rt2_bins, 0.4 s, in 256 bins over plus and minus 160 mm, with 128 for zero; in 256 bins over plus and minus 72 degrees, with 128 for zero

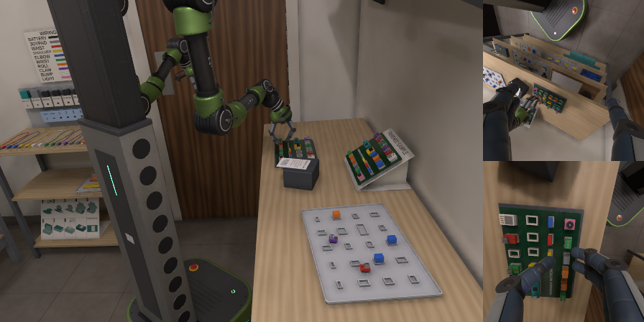R 497 -207 94, 1 0 -100, -70 71 -1, 24, tips 0 -21 145, 12 20 147, -12 20 147. L 441 191 270, 0 -48 -88, 68 64 -36, 126, tips 0 75 145, 12 -74 147, -12 -74 147. Base. Camera -617 -990 679, 66 61 -44, 64 -76 -10

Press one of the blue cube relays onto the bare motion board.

0 119 107 133 128 128 121 206 128 128 128 128 128 128 128 128 128 128 128 128 128 128 128 0 128 128 128 128 128 128 128 128 128 128 128 128
